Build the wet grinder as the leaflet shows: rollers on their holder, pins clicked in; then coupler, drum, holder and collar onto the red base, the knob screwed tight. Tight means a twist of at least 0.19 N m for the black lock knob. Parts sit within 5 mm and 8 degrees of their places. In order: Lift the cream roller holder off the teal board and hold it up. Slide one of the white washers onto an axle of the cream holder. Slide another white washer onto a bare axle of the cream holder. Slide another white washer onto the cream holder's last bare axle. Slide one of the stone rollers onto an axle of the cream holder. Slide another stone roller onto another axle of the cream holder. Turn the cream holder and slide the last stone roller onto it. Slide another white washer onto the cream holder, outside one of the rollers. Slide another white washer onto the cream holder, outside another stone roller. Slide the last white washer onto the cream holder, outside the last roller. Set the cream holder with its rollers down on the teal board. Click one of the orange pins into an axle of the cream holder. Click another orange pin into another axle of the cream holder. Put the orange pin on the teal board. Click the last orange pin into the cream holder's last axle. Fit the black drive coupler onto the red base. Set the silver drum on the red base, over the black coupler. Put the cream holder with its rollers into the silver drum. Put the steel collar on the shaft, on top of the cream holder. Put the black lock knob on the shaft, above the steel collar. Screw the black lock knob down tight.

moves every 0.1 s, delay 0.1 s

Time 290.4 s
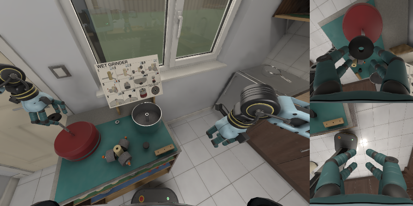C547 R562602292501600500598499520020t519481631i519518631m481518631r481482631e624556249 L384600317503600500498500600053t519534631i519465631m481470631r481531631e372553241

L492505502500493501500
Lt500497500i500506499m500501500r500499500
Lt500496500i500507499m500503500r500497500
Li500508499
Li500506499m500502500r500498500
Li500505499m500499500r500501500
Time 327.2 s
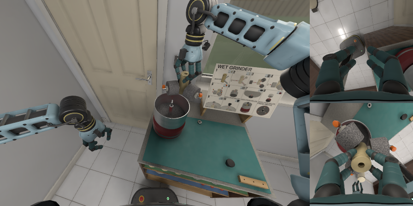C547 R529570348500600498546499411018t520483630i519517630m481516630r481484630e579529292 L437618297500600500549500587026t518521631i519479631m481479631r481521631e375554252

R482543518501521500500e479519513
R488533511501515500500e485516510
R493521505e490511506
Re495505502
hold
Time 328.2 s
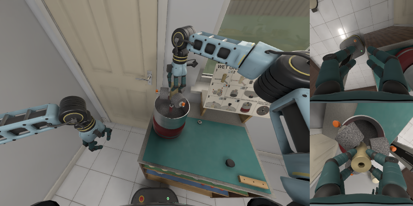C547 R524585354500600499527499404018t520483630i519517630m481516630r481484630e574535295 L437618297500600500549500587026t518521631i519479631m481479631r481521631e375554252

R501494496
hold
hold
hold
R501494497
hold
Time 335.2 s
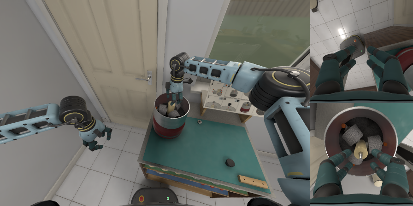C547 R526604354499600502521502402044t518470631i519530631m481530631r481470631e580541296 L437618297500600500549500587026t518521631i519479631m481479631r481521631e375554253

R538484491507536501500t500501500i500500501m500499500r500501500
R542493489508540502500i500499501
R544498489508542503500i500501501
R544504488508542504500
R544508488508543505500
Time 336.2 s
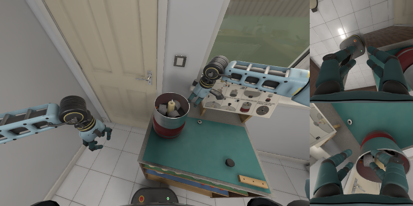C547 R556604347502597523425517435041t518472631i519529631m481529631r481472631e607541278 L437618297500600500549499587026t518521631i519479631m481479631r481521631e375554253

R543527488510542510500
R542532489510541511500
R541535489510539512500
R537539494509534511500
R532542500508528509500
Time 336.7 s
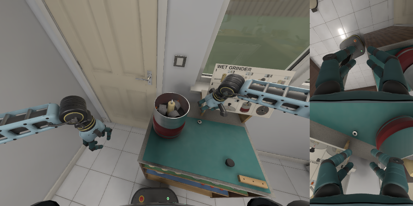C547 R575616344505593536400507494041t518472631i519529631m481529631r481472631e619549264 L437618297500600500549500587026t518521631i519479631m481479631r481521631e374554254

R523545510505519506500
R516548518503511504500
R510551524e485510527
R507552526e480513532
R506552527e477515534
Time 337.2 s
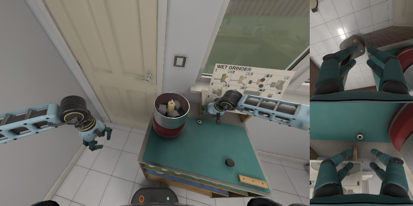C547 R583636350506592539401499516041t518472631i519529631m481529631r481472631e616554269 L437618297500600501549500587026t518521631i519479631m481479631r481521631e374554254

R506551527e475520533
R505549527e472522533
R504546526
R503538521
R502528515
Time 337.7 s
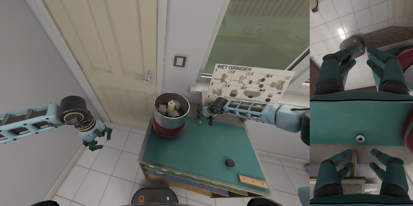C547 R586656360506592539401499517041t518472631i519529631m481529631r481472631e605563281 L437618297500600501549500587026t518521631i519479631m481479631r481521631e374554254

R501516509
hold
hold
hold
hold
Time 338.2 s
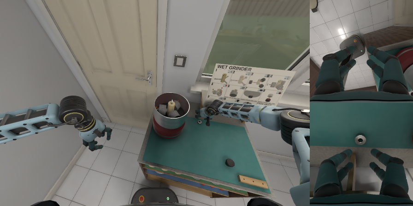C547 R587662364506592540401499516041t518472631i519529631m481529631r481472631e603566283 L437618297500600500549500587026t518521631i519479631m481479631r481521631e374554253

hold
hold
R499499500
R499500501
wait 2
R500499499
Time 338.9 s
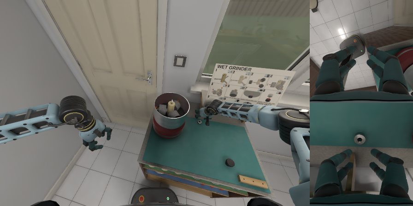C547 R586662364506592540401499516041t518472631i519529631m481529631r481472631e602566283 L437618297500600500549500587026t518521631i519479631m481479631r481521631e374554254

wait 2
R501506498501500499500
R502515498
R502525497
R502530497
R501527498
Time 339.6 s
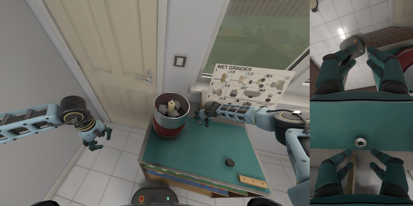C547 R587667364507591540401500516041t518472631i519529631m481529631r481472631e601568284 L437618297500600500549500587026t518521631i519479631m481479631r481521631e375554254

R501520498
R500511498
hold
R500501499
Rt500505500i500494500m500495500r500506500
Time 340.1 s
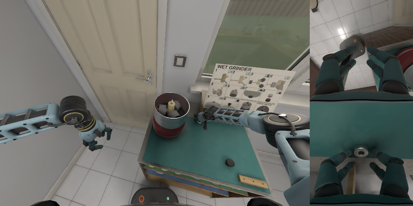C547 R587674364507591540401500516041t518472631i519529631m481529631r481472631e598573285 L437618297500600500549500587026t518521631i519479631m481479631r481521631e375554253

hold
Rt500505500m500495500
Rt500505500i500494500m500495500r500505500
Rt500503499i500495499m500496499r500504499
Rt500505498i500491497m500492497r500509497
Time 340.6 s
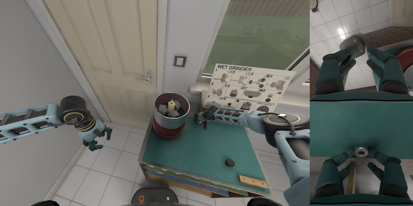C547 R587674364507591540401500516029t518478631i519523632m481522631r481479631e598574285 L437618297500600500549500587026t518521631i519479631m481479631r481521631e375554254

Ri500492498m500494498r500507498
Rt500504499i500493498r500505499
Rt500503500i500495499m500499500r500501500
hold
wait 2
R500493499
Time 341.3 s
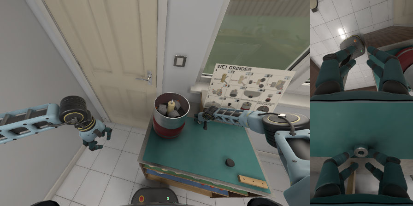C547 R587674364507591540401500516028t518478631i519522631m481517629r481485630e598574285 L437618297500600500549500587026t518521631i519479631m481479631r481521631e375554253

R500484499
R499470499
R498457498500499500500e516472494
R493445497499495500500
R486437497498490499500
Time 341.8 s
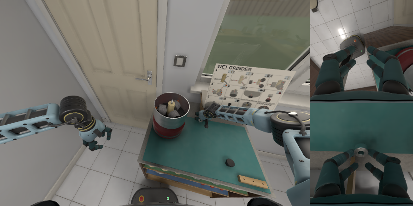C547 R587664364507591541401500515028t518478631i519522631m481517629r481485630e603566283 L437618297500600500549500587026t518521631i519479631m481479631r481521631e374554253

R476431496496484499500t500504499i500494498
R468428495495478499500t500505499i500492498m500498500r500502500
R461426494494473499500t500506499i500491498m500497500
R458426494493470498500t500506498m500496499r500504499
R454429493494467499500i500490497e497474502
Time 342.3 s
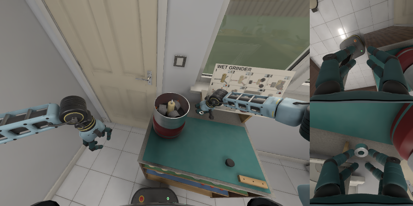C547 R576637363498593537401502490027t518479631i519522631m481515629r481486630e608554279 L437618297500600500549500587026t518521631i519479631m481479631r481521631e374554254

R451432493495465499500i500491498m500499500r500501500
R446438492496461501500t500504499i500492498m500501501r500499500
R443442492496458501500
R440447491497456502500
R438453491498456503500
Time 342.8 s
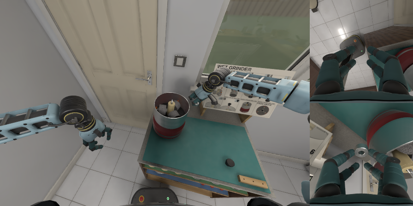C547 R558614360485595527415502448027t518479631i519522631m481514629r481487629e606547281 L437618297500600500549500587026t518521631i519479631m481479631r481521631e375554254

R438463491500455505500
R438475491501456506500
R440487491503457507500
R444497492503460507500
R455501493503468506500
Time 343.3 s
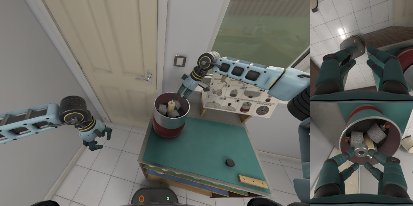C547 R533601357468594512460498408027t518479631i519522631m481515630r481487629e597545288 L437618297500600500549500587026t518521631i519479631m481479631r481521631e375554254

R467502495503476505500
R481501496502486504500
R491500497
hold
hold
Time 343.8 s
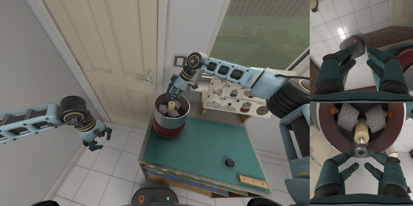C547 R520601355459591503492500400027t518479631i519522631m481515630r481487629e590548293 L437618297500600500549500587026t518521631i519479631m481479631r481521631e375554253

hold
hold
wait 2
R502499498
hold
hold
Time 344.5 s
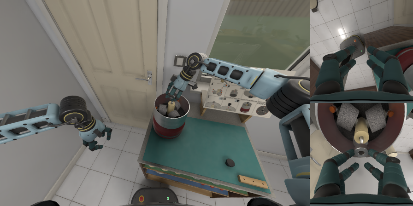C547 R520601355459591503492500400027t518479631i519522631m481515630r481487629e590548293 L437618297500600500549500587026t518521631i519479631m481479631r481521631e375554253

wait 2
R500502499500500499500
R500504498
R500507498
R501509498500500499500e497501502
R501511499e497502502
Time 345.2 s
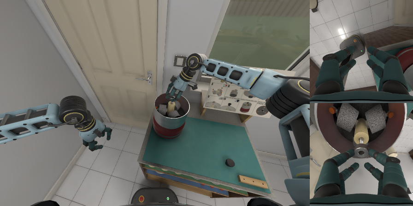C547 R520602355460592503492500400027t518479631i519522631m481515630r481487629e590549293 L437618297500600500549500587026t518521631i519479631m481479631r481521631e375554253

R501512499e497502502
R500512498
R500512498
R500511498
R501510499
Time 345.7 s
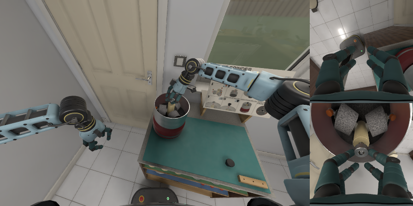C547 R520608355460592503492500400027t518479631i519522631m481515630r481487629e589550293 L437618297500600500549500587026t518521631i519479631m481479631r481521631e375554253

R501509499
R501507499
hold
hold
hold
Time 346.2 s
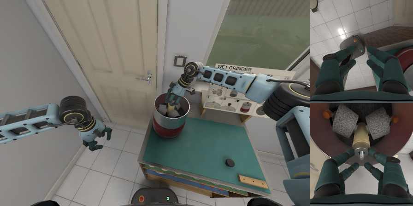C547 R520611355460592503492500400027t518479631i519522631m481515630r481487629e589551293 L437618297500600500549500587026t518521631i519479631m481479631r481521631e375554253

hold
Rt500502500i500495499
Rt500501500i500501500
Rt500498500i500502500m500502500r500498500
R501500499t500496500i500504500m500505500r500495500
Rt500491500i500508500m500512501r500488501
Rt500493500i500506500m500512501r500488502
Rt500496500i500504500r500490502
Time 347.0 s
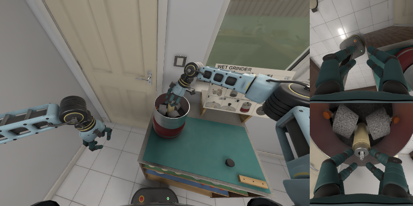C547 R520611355460592503492500400038t518473631i519527632m481521630r481480630e589551293 L437618297500600500549500587026t518521631i519479631m481479631r481521631e375554253

Ri500501500r500493501
Rm500503500
hold
hold
R500498498
R500492498
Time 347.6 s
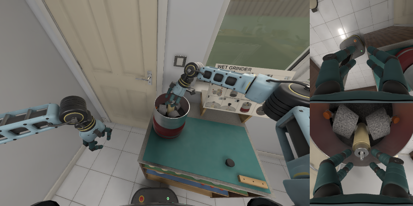C547 R520611355460592503492500400043t518470631i519529631m481529631r481471631e589551293 L437618297500600500549500587026t518521631i519479631m481479631r481521631e375554253

R501482498
R505472496501499500500
R512463490501498499500
R524463480501496497500m500501500r500499500
R540469469501495494500
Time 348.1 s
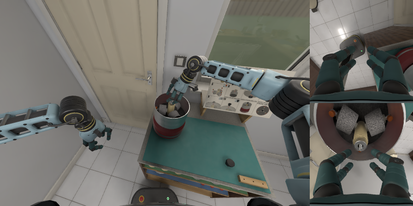C547 R523601352461592504494501400043t518470631i519529631m481529631r481471631e593547291 L437618297500600500549500587026t518521631i519479631m481479631r481521631e375554253

R553478459501493493500
R562487452502492492500
R565497449501491491500
R566507448501491491500
R565517449500490490500
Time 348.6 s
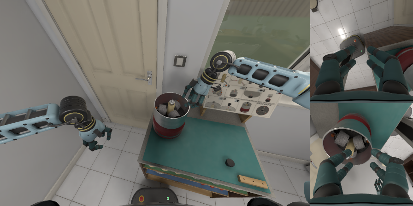C547 R543596337470595504503505400043t518470631i519529631m481530631r481470631e608545278 L437618297500600500549499587026t518521631i519479631m481479631r481521631e374554253

R564526450500490490500
R563531450500490491500
R563535450500491491500
R562537450500491491500
R560540452500491491500
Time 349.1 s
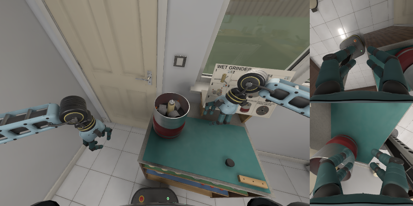C547 R572608316482598503517506402043t518470631i519529631m481530631r481470631e624553251 L437618297500600500549500587026t518521631i519479631m481479631r481521631e374554254

R557546454499492491500
R554551457499492492500
R551556459499493492500e500513453
R549559460499493492500
R547561461500493493500
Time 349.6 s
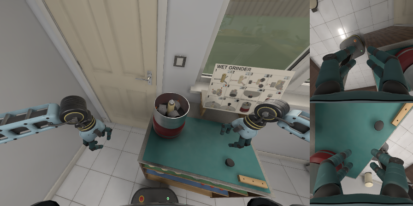C547 R592626302491600501527503404043t518470631i519529631m481530631r481470631e626557233 L437618297500600500549500587026t518521631i519479631m481479631r481521631e374554254

R545561463500493493500
R538560468500494494500
R529558475500496495500
R519551483500497497500
R510540491
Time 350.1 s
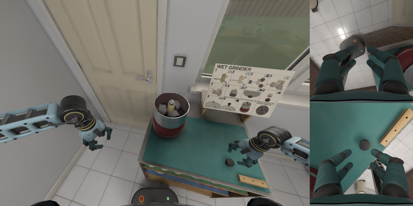C547 R608652289499600500535501406043t518470631i519529631m481530631r481470631e625558225 L437618298500600500549500587026t518521631i519479631m481479631r481521631e374554254

R504526495
R501514497
hold
hold
hold
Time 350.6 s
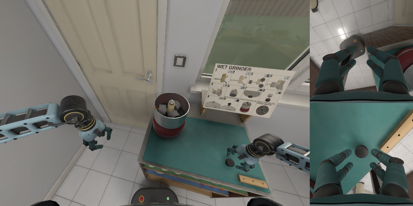C547 R609659288500600501535501406043t518470631i519529631m481530631r481470631e626559228 L437618297500600500549500587026t518521631i519479631m481479631r481521631e374554254

hold
hold
hold
R499499500
R498499500
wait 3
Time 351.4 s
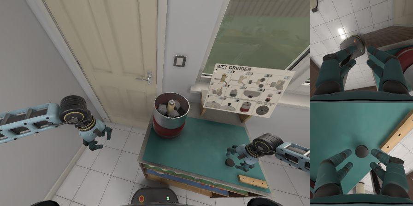C547 R609659288500600501535501406043t518470631i519529631m481530631r481470631e626559228 L437618298500600500549500587026t518521631i519479631m481479631r481521631e374554254

R499507498
R499515498500500499500
R499525498
R499530498
R499527498
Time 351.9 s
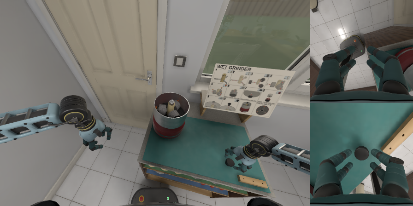C547 R609666288500600500535500406043t518470631i519529631m481530631r481470631e626559234 L437618298500600500549500587026t518521631i519479631m481479631r481521631e374554254

R499520498500500500500
R499511498
hold
hold
Rt500506500i500493499m500495500r500506500
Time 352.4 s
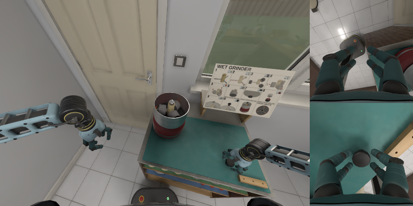C547 R609671288500600500535500406043t518470631i519529631m481530631r481470631e626560238 L437618297500600500549500587026t518521631i519479631m481479631r481521631e374554254

Rt500512500i500487499m500489500r500512500
Rt500512500i500487500r500512500
Rt500505500i500495500m500489500r500510500
Rt500499500i500501500m500499500r500501500
R500500499t500507498i500490497m500492498r500509497
Rt500512496i500482494m500485495r500516494
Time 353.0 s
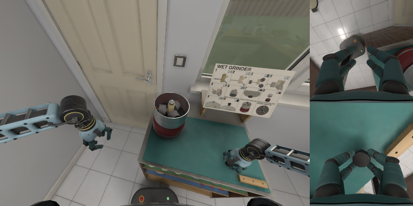C547 R609671288500600500535500406027t518479631i519522632m481521631r481479632e626560238 L437618297500600500549500587026t518521631i519479631m481479631r481521631e374554254

Rt500513495i500481493m500483494r500518493
hold
Rm500484494r500516494
Rt500510497
hold
hold
